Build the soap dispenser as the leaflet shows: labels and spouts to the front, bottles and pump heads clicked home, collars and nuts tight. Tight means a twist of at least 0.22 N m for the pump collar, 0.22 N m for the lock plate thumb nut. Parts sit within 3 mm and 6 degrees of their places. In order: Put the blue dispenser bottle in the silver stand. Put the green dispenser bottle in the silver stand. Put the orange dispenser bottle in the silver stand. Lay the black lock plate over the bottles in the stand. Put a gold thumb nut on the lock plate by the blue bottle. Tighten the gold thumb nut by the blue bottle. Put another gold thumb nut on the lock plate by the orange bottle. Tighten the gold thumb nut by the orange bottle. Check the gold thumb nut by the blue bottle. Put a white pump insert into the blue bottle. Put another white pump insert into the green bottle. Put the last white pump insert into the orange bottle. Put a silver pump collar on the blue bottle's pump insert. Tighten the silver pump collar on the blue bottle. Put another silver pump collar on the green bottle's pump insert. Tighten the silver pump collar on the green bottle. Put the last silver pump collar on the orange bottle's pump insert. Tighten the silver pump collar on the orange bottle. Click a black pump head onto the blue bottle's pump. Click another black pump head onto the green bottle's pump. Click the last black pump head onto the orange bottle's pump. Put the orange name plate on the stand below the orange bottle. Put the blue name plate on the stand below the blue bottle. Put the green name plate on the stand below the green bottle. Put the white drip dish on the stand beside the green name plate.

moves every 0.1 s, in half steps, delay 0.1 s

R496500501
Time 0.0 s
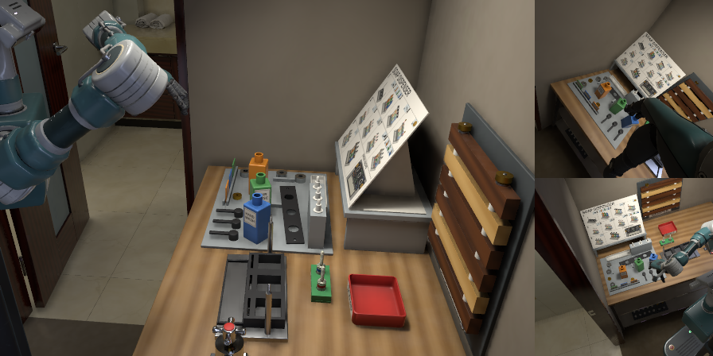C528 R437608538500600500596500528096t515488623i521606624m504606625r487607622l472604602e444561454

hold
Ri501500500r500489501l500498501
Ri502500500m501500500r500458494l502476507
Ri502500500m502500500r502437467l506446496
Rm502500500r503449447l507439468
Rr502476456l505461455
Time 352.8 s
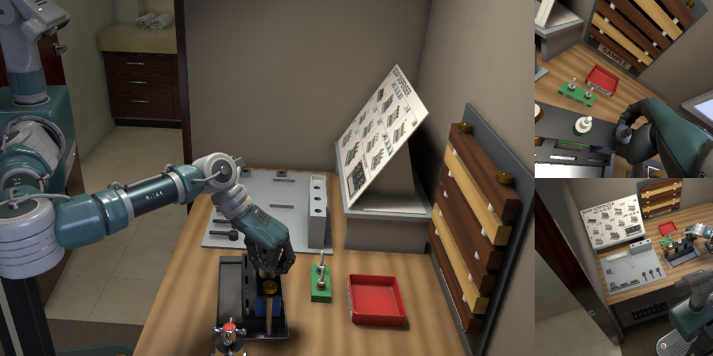C528 R505653444499600500597501475027t513526624i524566625m506570626r490543556l478542551e414605399

R496496500500526500500
R496496500500548500500
R496496500498540501500
Rt508524492m499482493
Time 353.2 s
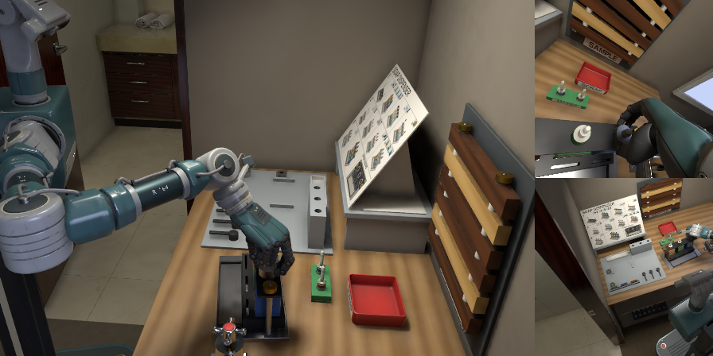C528 R506653445500600500589500454026t512527624i525565624m506570626r490543556l478542551e418603402

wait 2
Rt507520494i498492498m500485495
Rt502508498i499497499m500494498
Rt499500500i500501500m500501500
Rt499499500
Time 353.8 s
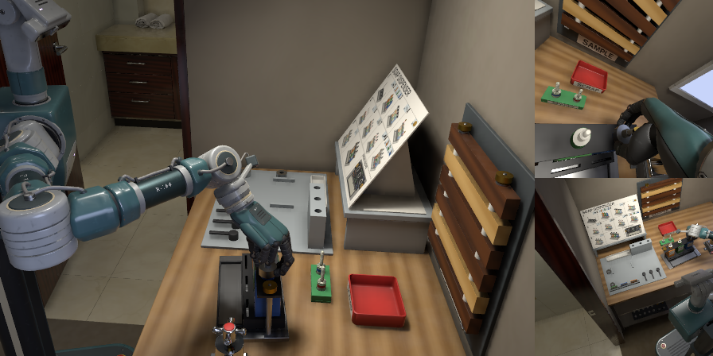C528 R505652444500600500588500453028t513526624i525567625m507572626r490543556l478542551e418603402

Rt500498500i500501500m499501500
Rt500497500i499500500m500501500
Rt500494500i499503500m500504500r500499501l500500501
Rt501494500i499505500m500504499r500497503l501498503
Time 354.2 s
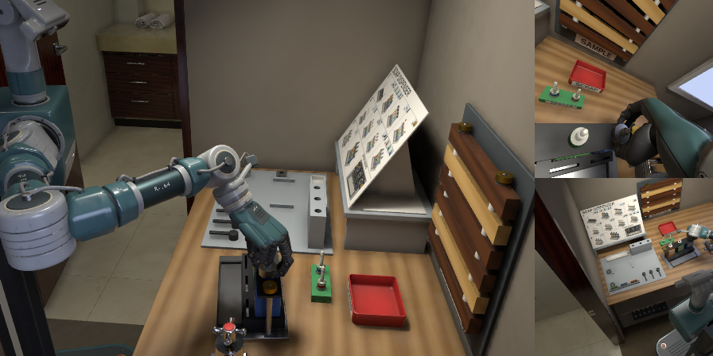C528 R505652444500600499588500452035t513523624i525570625m506574626r490543556l478542551e418603402

Rt502496500i498506500m500501499r500498506l500499503
Ri499503500r500500505l501498505
Rr500500503l500499503
Rr500500502
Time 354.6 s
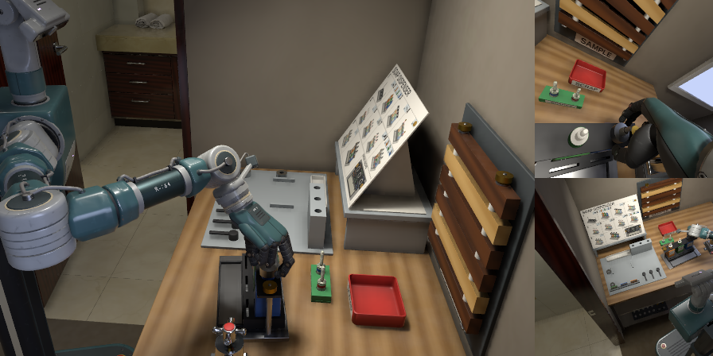C528 R505652444499600499588500452042t514519624i524575625m506575625r490541562l478540556e418603402

Rr500500502l500500502
Rr500500502
Rr500500502
Rr500500502l501500502
R497498503500496500500
R497498503500470500500r500499501
R496500501502440499500t501501500i500498500m500498500
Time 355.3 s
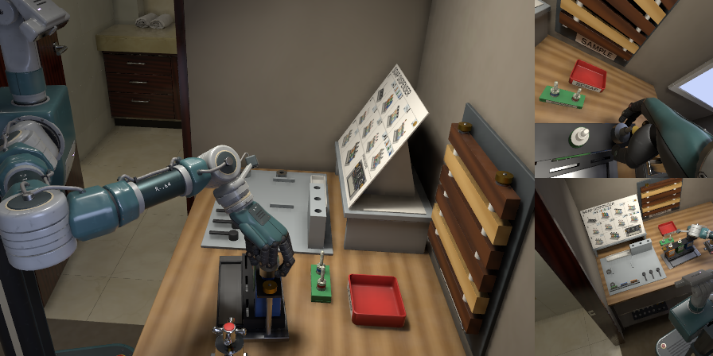C528 R505652444499600499588500453042t514519624i524575625m506575625r490541565l479539559e418603402

R497500499502424499500t501507500i500496500m500495500
R497496499499426498500t500509500i500496500
R498496501499452498500t500504500i500496500m500495500
R499498503501480497500t500502500i500496500m500501500
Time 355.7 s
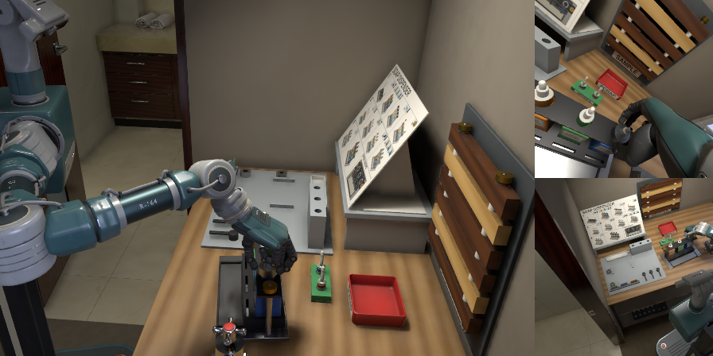C528 R505652444499600499600501505032t515525624i524571625m506572625r490540566l479539559e410607398

Rt500498500i500501500m501500500
R496498501500500500500t501510498i500497499m500495498r500500499l500500499
R496498501t502520495i499492498m500490497r500500497l500500497
R498498501500504500500t501514497i499493499m500492498
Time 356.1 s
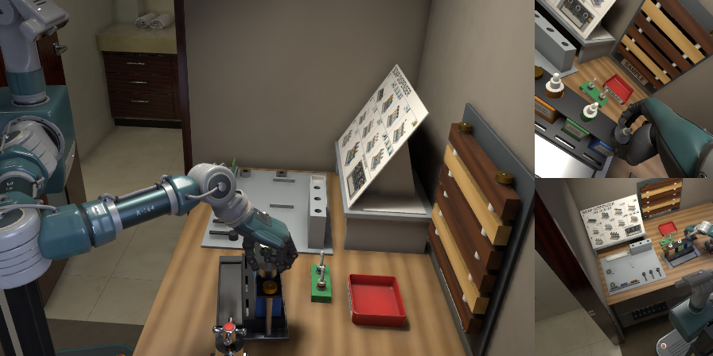C528 R505652444500600500600500510031t515524624i524571625m506571625r490540566l479539559e409608397

R499498503500518500500t500514496i499493498m500491497r500500497
R497498503500536500500t501517495i499492498m500490497r500500497l501501498
R497498503500546500500t502519495i499491498m499489497l501501498e519486510
R497498503500548500500t504520494m499488496r500500497l501501498
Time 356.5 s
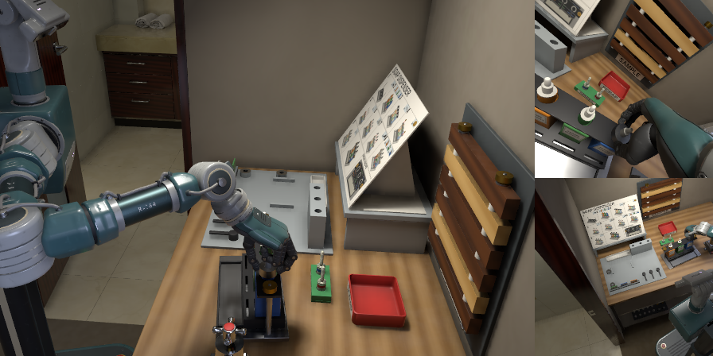C528 R505653444499600500600501496028t513526624i524569625m507571625r490540562l479540556e411607398

R497498503498548501500t506523492i498490497m499487495r500500497l500500498
R498498501498548501500t509526491i498489497m499485494l500500498
R498498501500532500500t512527491i497488497m499484494r500501498l500500498
Rt514527491m499483494r500501498l500501498
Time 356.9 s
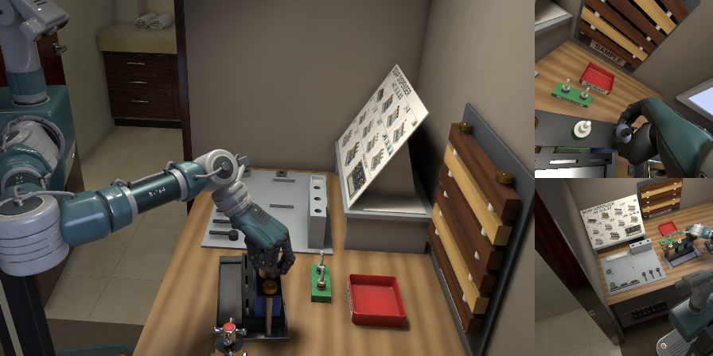C528 R505652444500600500591500459026t507528623i525567624m506571625r490540559l479540553e417604401

R496498500500504500500t516527490
R496498500
Rt514522493i498492497m500487495r500501499
Rt505508499i499497499m500495499r500501500
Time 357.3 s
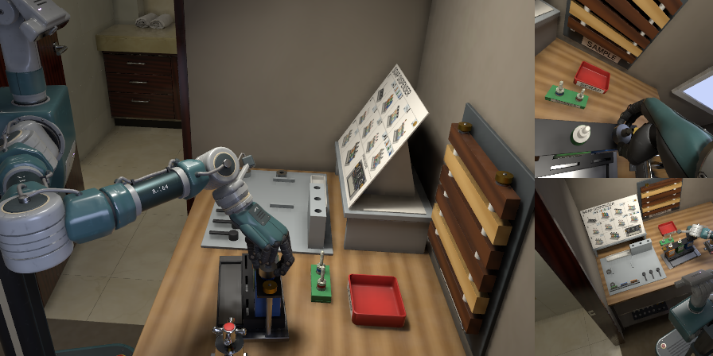C528 R505652444500600500591500458027t507528623i525567625m507572625r490541556l478541551e417604401

Rt499499500i499500500m499500500r500500501
Rt500498500i500501500m499501500r500499501
Rt500498500i500502500m500501500
Rt501498500i500502500m500502500
Rt501494500i499504500m500505500r500500501l500499501
Rt504493501i499506500r500500502l500499504
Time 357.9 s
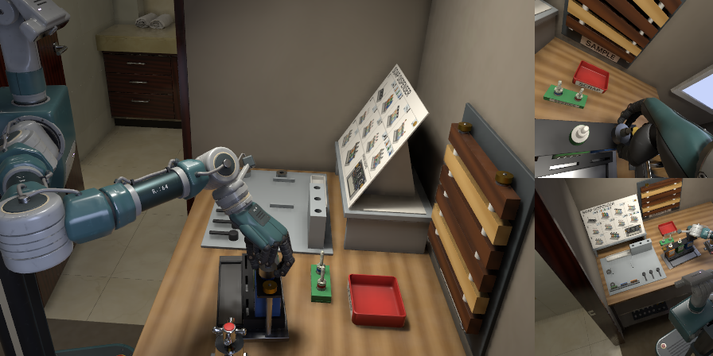C528 R505652444500600500590500457032t507525623i525571625m506574626r491540557l478541551e417604401

Rt506494501m500502500r499501505l500499503
Rt506497501i499502500m500499500r500500504l501498503
Rl501498503
Rt502499500r500500502
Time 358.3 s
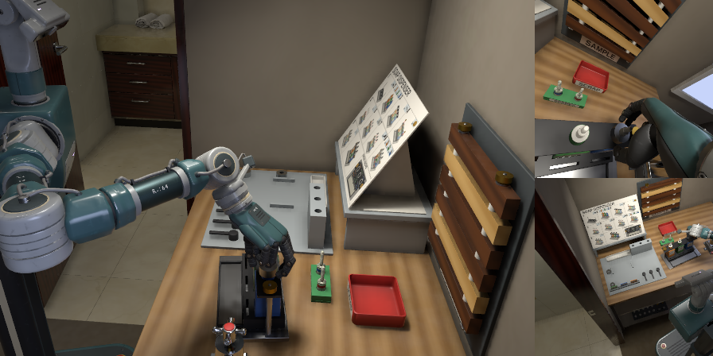C528 R505652444500600500590500457043t512518624i524576625m506577626r490541562l478540555e417603401

Rr500500502
Rt501500500l500500502
Rr500500502
hold
R498496501t501499500i500502500m500501499r500500502l500501501
R498478501
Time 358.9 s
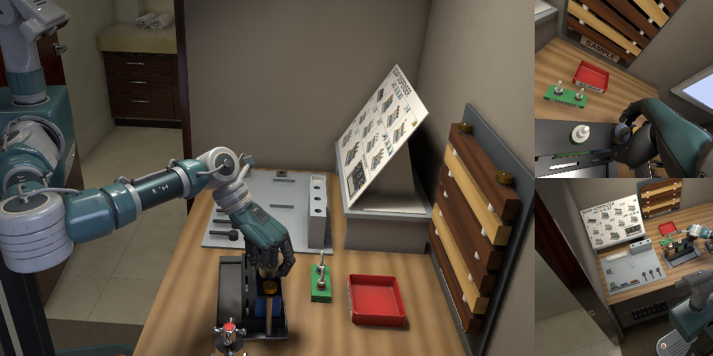C528 R505652444500600500590500457043t515518624i523576625m506576626r490540565l479538559e417603401

R497458503m500501500
R497438508500498500500t500499500
R496428517500496500500
R492440541500488500500e513472512
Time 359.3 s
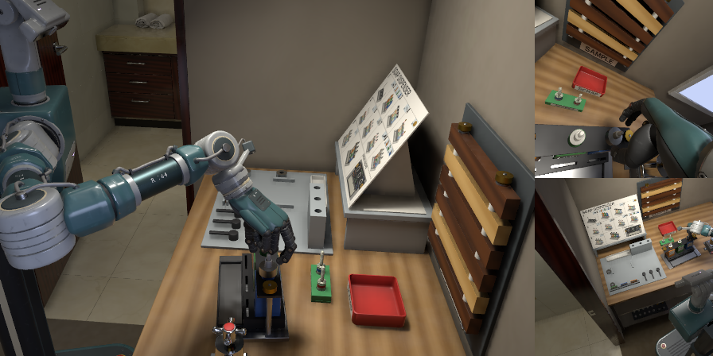C528 R505640445500600500591500458046t515516624i523578625m506577625r491540566l479539559e418601402

R490460570498480501500
R488474599498470501500
R485482619500464500500
R484484628502462499500
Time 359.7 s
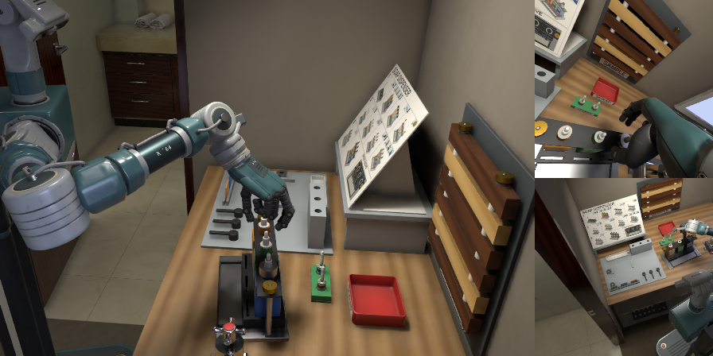C528 R503634461499600499597501474046t515516624i523578625m506577625r491540566l479539559e422596405

R482488629502462499500e543472539
R482498627500462500500e545472545
R484510626500462500500e548482548
R484524626502462499500e550490552
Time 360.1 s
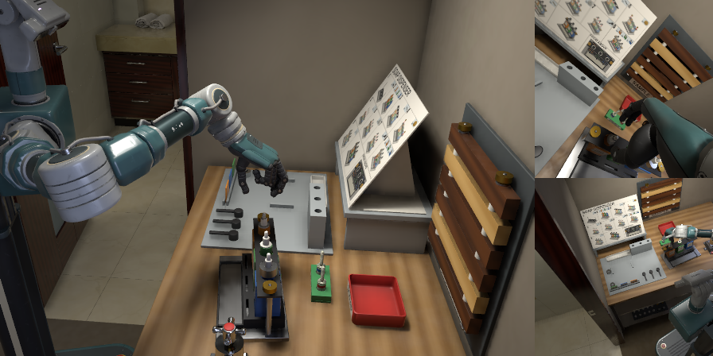C528 R500633489499600499600501502046t515516624i523578625m506577625r491540566l479539559e432590414

R485530623502462499500e549494556
R485532623502464499500e551498562
R485534623502464499500e551504568
R484536622500464500500e551510573
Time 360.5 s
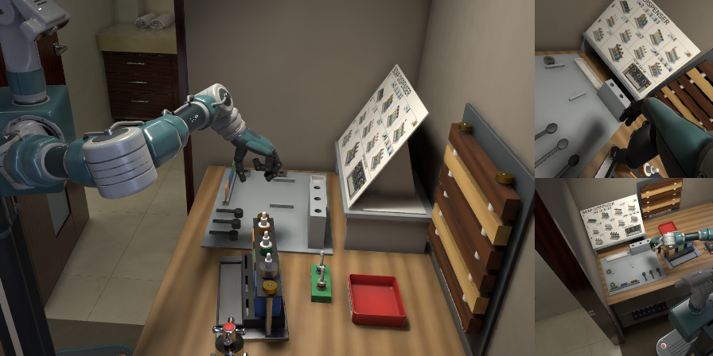C528 R497640516499600500595501530046t515516624i523578625m506577625r491540566l479539559e444588427

R484538622500464500500e547514574
R484538622502462499500e543514580
R484540622501462497500e540520583
R483542620501464497500e536524589
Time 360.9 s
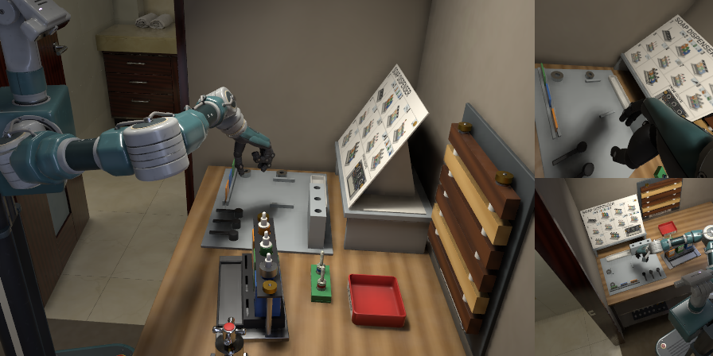C528 R494650545499600499581501558046t515516624i523578625m506577625r491540566l479539559e457591450

R485544619502466499500e531528593
R485544619502464499500
R485544619502464499500
R487548618500464500500
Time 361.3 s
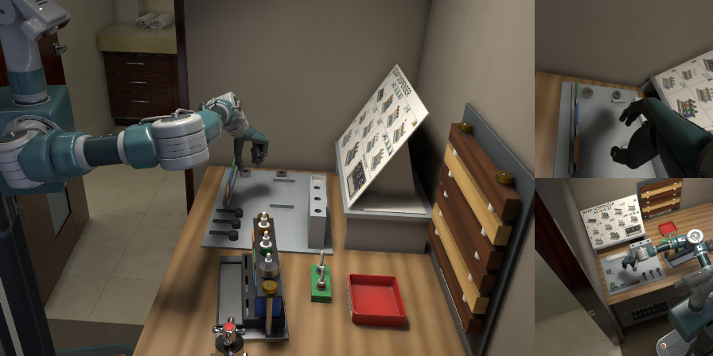C528 R491660571499600499563501578046t515516624i523578625m506577625r491540566l479539559e462598470

R486548616500466500500e505546605
R486548615501466497500e497548606
R488548609501468497500e488554605
R490538587502474499500
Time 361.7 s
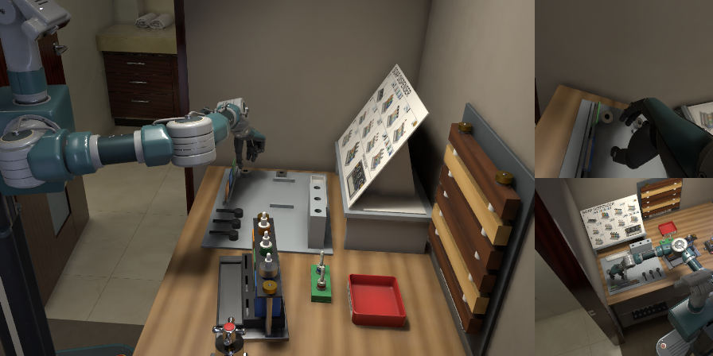C528 R488670596499600499541501591046t515516624i523578625m506577625r491540566l479539559e462608493

R493526560502482499500
R496512529501490497500
hold
hold
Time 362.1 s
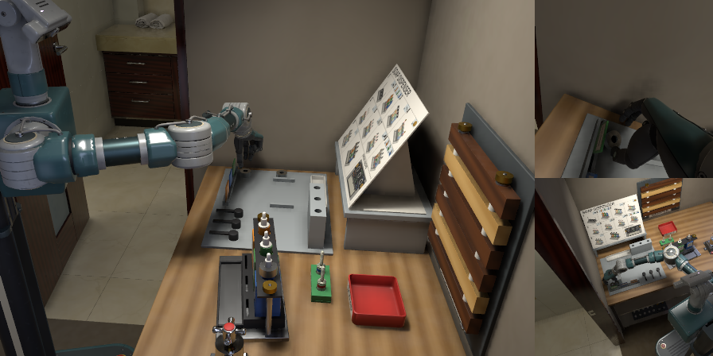C528 R487674605500600499532501595046t515516624i523578625m506577625r491540566l479539559e460614502

hold
hold
R500500500
R502502499
R501502497
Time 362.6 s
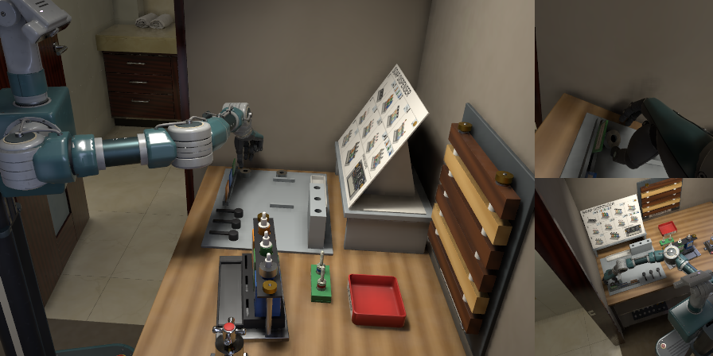C528 R487674604500600500532500595046t515516624i523578625m506577625r491540566l479539559e460614501

R499500498
hold
hold
R497518499e499524503
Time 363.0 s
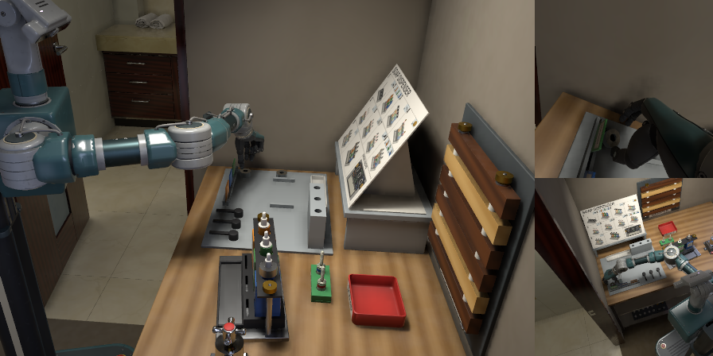C528 R488674604500600500532500595046t515516624i523578625m506577625r491540566l479539559e460614501

R497538497t500503500i500498500m500497500e499544496
R497544497t500508500i500492500m500492500e497552499
R497536499t500504500i500495500m500495500e496548500
R497518499t500507499m500497499r500500499l500500499e496528501
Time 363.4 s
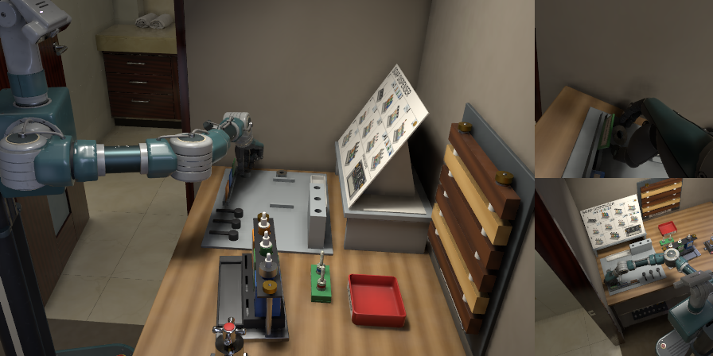C528 R488682604500600500532500595035t515522624i523572625m506571625r491540566l479539559e460623501

Rt500501500i500499500m500498500r499500500l501500500
R497500499500500500500t500503500i500496500m500495500
Rm500496500l500500501
Rt500499500i500496500m501501500
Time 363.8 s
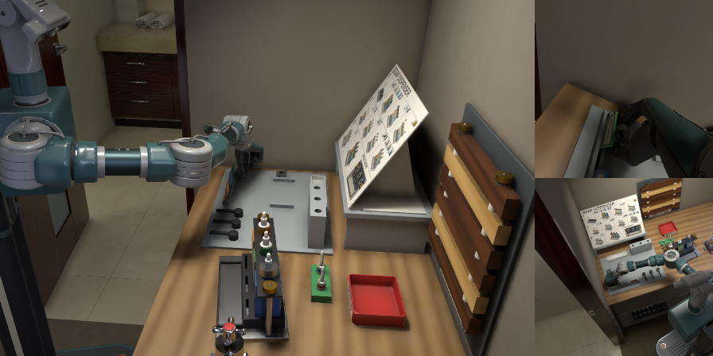C528 R487683604500600500532500595032t515523624i523570625m506569625r490540566l479539559e460624501

Rt500506499i500499500m500497499r500500499
Rt501517496i499495498m500492497r500500497l500500497
Rt502519495i499494498m500491497l501500497
R498496501t501517496i499493498r500500497
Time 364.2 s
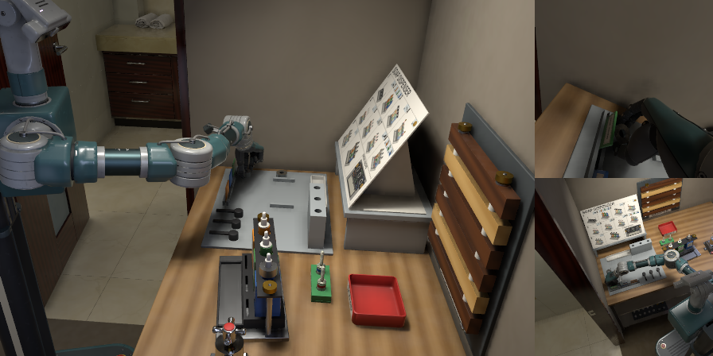C528 R487683604500600500532500595029t515525624i523569625m506569625r490540564l478539558e460625501

R498486501i499492498m500491497r500500497l501501497
R498478501
R496482501r500500497
Rr500501497l500500498
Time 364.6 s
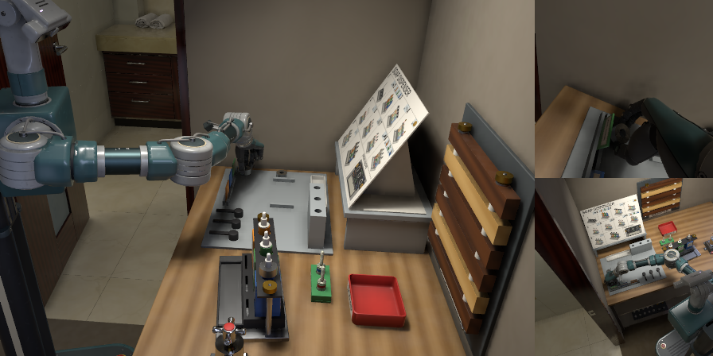C528 R487681604500600500532500595028t515525624i523569625m506569625r490540561l479540555e460623501

hold
Rr500501497l500501498
hold
Re501478502
Rr500501498l500501498e502456510
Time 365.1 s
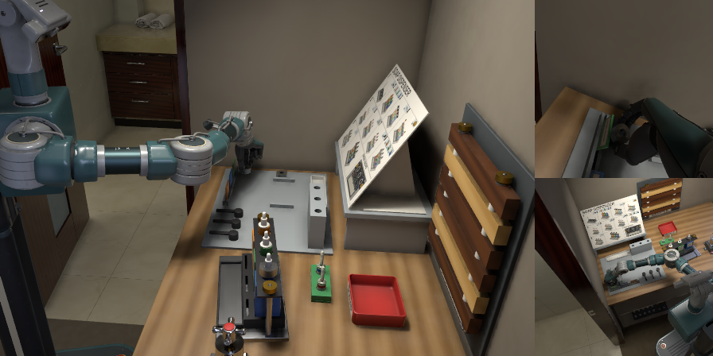C528 R487680604500600500532500595028t515525624i523569625m506569625r490541558l478541552e460623501

Re499450509
R498498501
hold
hold
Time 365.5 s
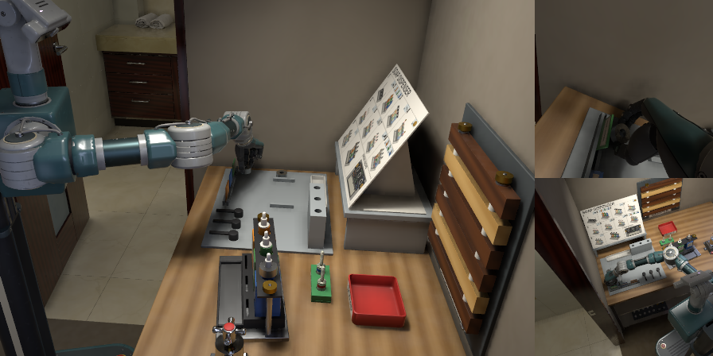C528 R487680604500600500532500595028t515525624i523569625m506569625r490542556l478542551e460614502

hold
hold
R496472500
R497446497
R500430489
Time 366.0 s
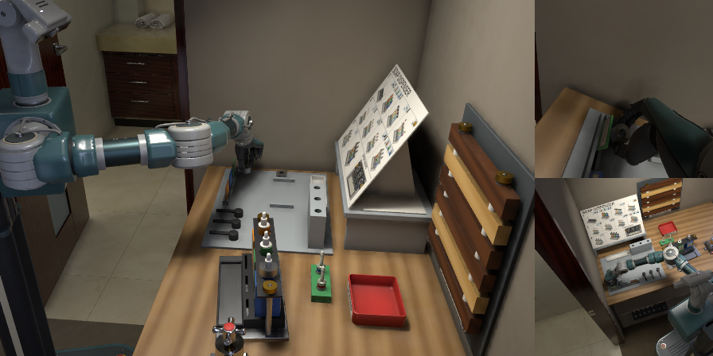C528 R487678604499600500532501595028t515525624i523569625m506569625r490542556l478542551e460613502

R501432474500498500500e511512466
R505440445500492500500e513516439
R510452415500490500500t501518496m500490497r500501500e516496417
R512452395500488500500t501520494i499490498m500489496e514484401
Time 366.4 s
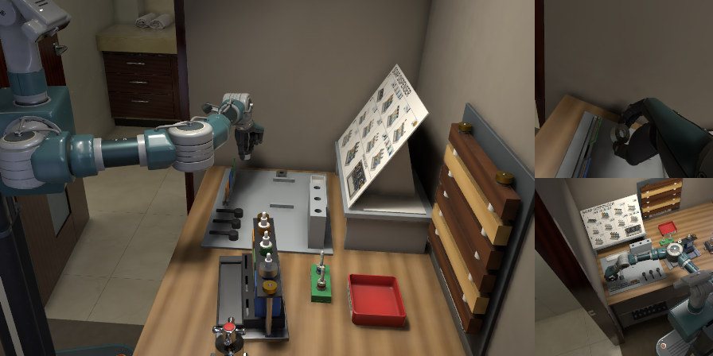C528 R488665598500600500530500595028t515525624i523569625m506569625r490542556l478542551e462612494

R511454387500486500500t502523493i499489498m499487496e507490395
R512456384500486500500t502524492m499487495e500490397
R509462383499486503500i498489497e494498400
R512458384499486503500i498488497e488498406
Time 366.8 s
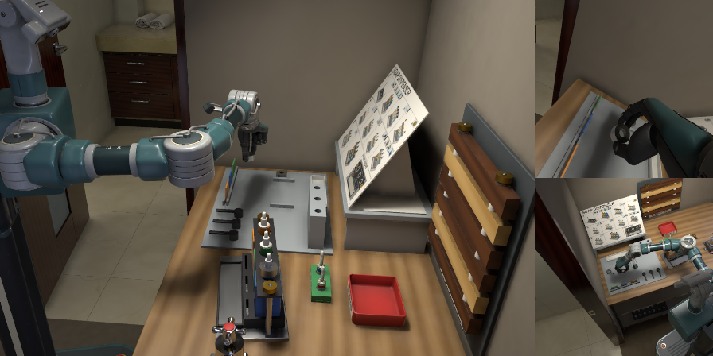C528 R491655574500600500521500598028t515526624i524568625m506568625r490543556l478542551e464609471

R512462384498484501500e481496411
R512464384498484501500
R512460384498486501500
R512464384498486501500
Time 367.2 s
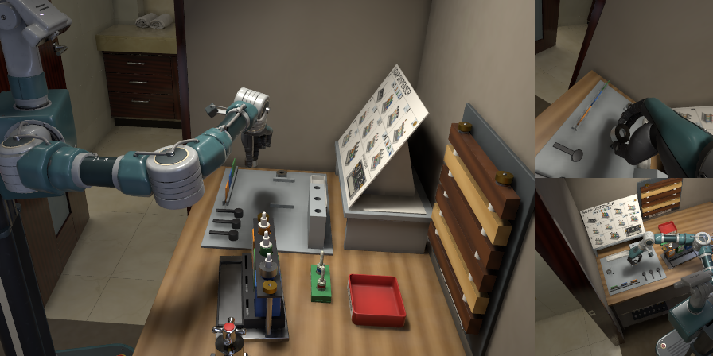C528 R494645545500600500509500600027t515526624i524568625m506569625r490543556l478542551e458608446

R511468382499484503500e469498428
R511470382501484502500
R511470382500486500500
R511474382498486501500
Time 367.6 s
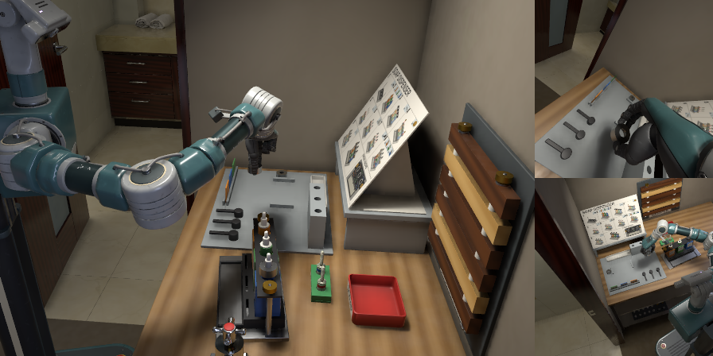C528 R497639523499600500499500600027t515526624i524568625m506569625r490543556l478542551e453608435

R513474382498486501500
R513478382498486501500e470496460
R513482382498486501500e472492466
R513494382498484501500e477498472
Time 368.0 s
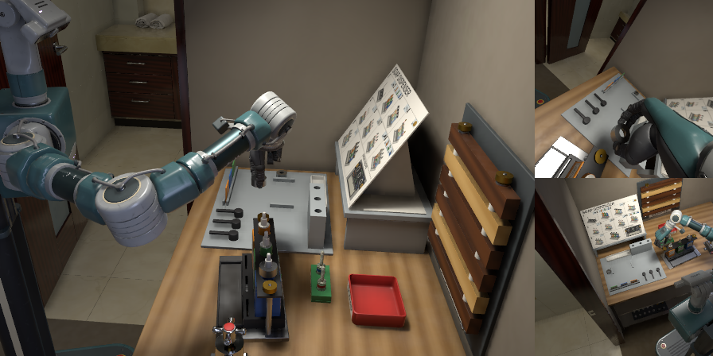C528 R500633493499600500487500599027t515526624i524568625m506569625r490543556l478542551e444608422

R513508382498484501500e481500477
R511516393498486501500e482500481
R508518409498490501500t501519494i499489497m500489496
R504526438500492500500t501521494m500488496
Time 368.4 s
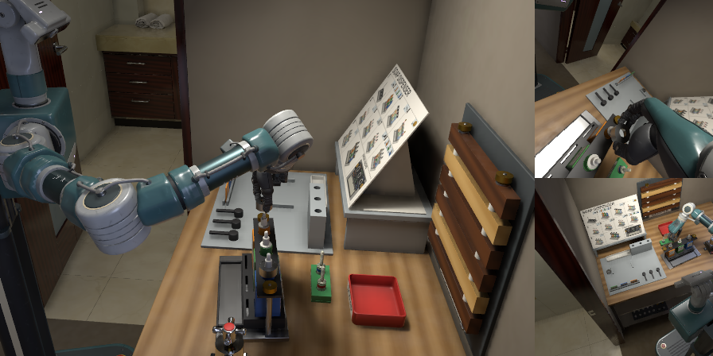C528 R503635471499600500477500597027t515526624i524568625m506569625r490543556l478542551e441608418

R501532468t501520494m500489496
R500520489497498499500t501516496i498492498m501491497
hold
Rm500491497
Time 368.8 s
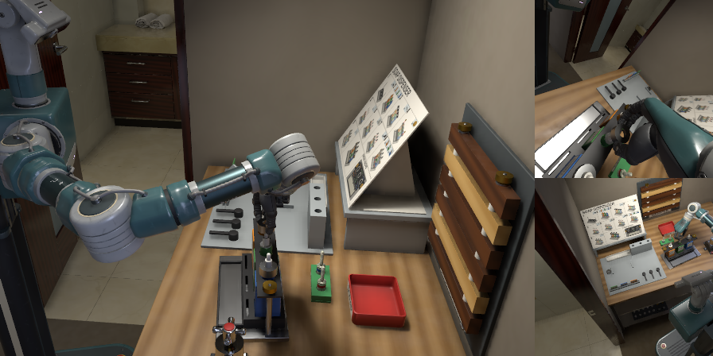C528 R504640462499600500473500596028t515525624i524568625m506569625r490543556l478542551e439610417

R496498501
hold
hold
R497498503
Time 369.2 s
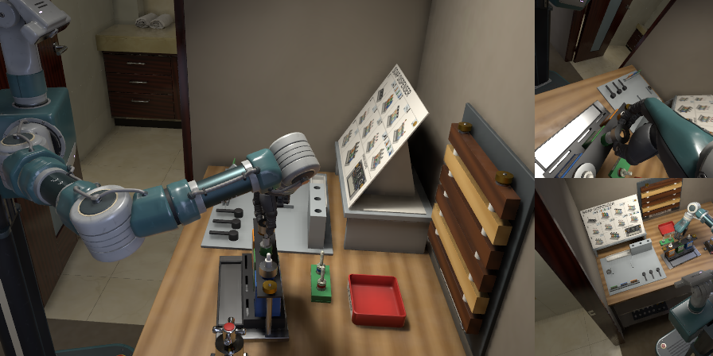C528 R504640462499600499473500596028t515525624i523568625m506568625r490543556l478542551e439610417

R495498504
hold
hold
hold
R498510505497500503500
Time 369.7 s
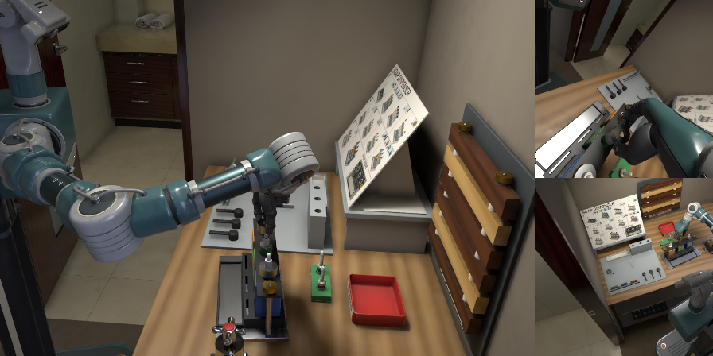C528 R504640462499600499473500596028t515525624i523568625m506568625r490543556l478542551e439610417

R500522506492500507500
R501530508485500510500
R501532508483500511500
R498526505486500508500
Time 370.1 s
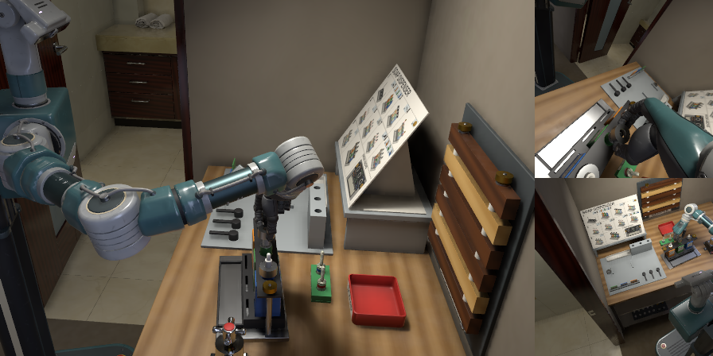C528 R504645463493599492473506596028t515525624i523568625m506568625r490543556l478542551e441611419

R497518503493500503500
R496508500
R495502498
R494500496500500500500
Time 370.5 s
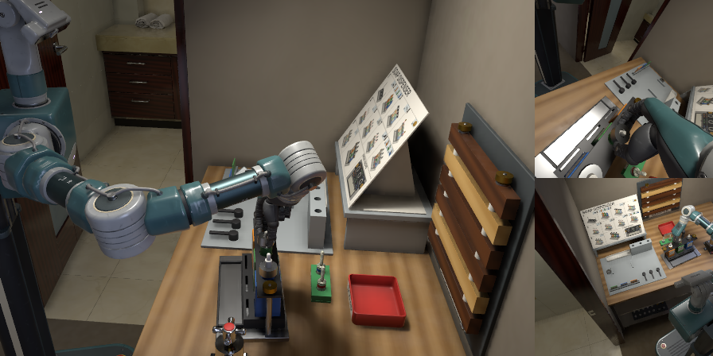C528 R504649463491599487473510596028t515525624i523568625m506568625r490543556l478542551e443612421

R495498498
R495498498507500495500
R495500498515500490500
R496502500519500488500
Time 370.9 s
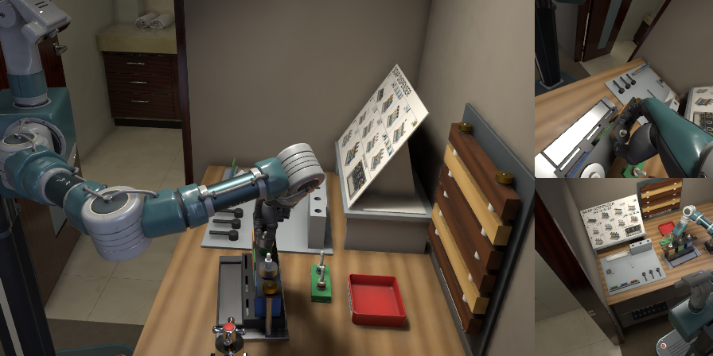C528 R504649462494600492473506596028t515525624i523568625m506569625r490543556l478542551e440613418

R498504501516500492500
R497502503509500496500
R497500503
hold
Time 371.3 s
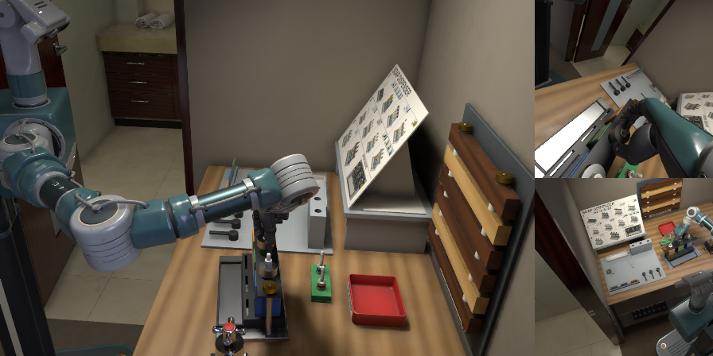C528 R504650462498600500473499596028t515525624i523568625m506568625r490543556l478542551e438614416

hold
R497504503e499496498
R499508503499508498500t502515496m500492497
R499506503499546498500
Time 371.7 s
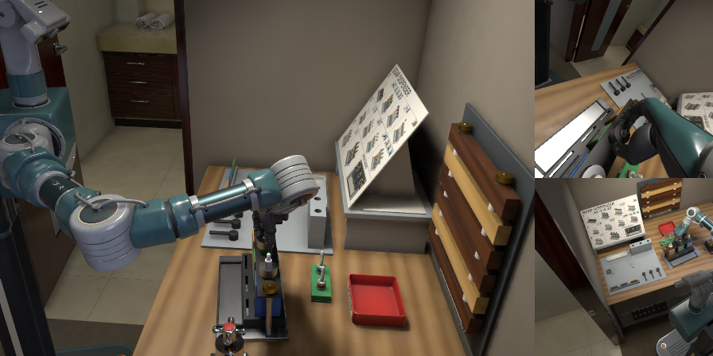C528 R504650462498600500474499597028t515525624i523568625m506568625r490543556l478542551e438614416

R498502501497588499500
R496498501497606499500t502518495m500492498
R496500501499608498500t503521494i499491497m500490497
R496500501499602498500t503522493i499490497e439492463
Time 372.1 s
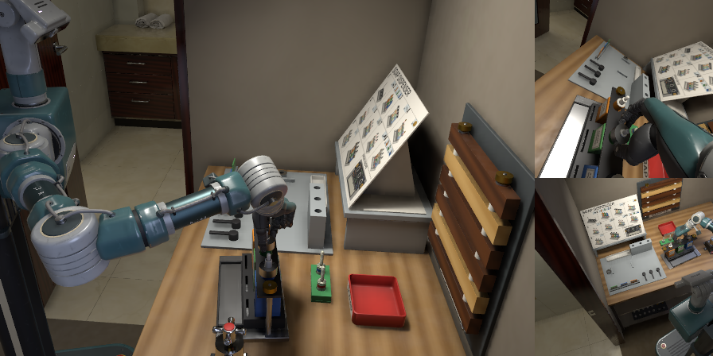C528 R504651463498600499535501594028t514525624i523568625m506568625r490543556l478542551e427614407

R494500502500596500500t503522494
R495500504500592500500m500489496
R494500502500590500500
R496500501500590500500
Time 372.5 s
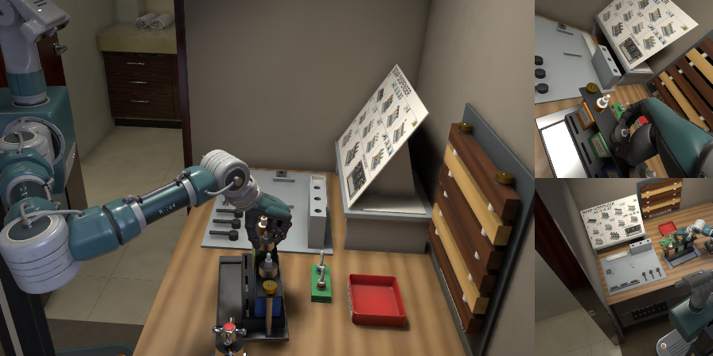C528 R504651463499600500588501548028t514525624i524568625m506569625r490543556l478542551e418613401

R499500503498598501500e528492517
R499500503498604501500t504518495i499492498m500490497
R497500503498610501500t502508498i499497499m500496499
R497500503498610501500t499500500i500501500m500501500e574490553
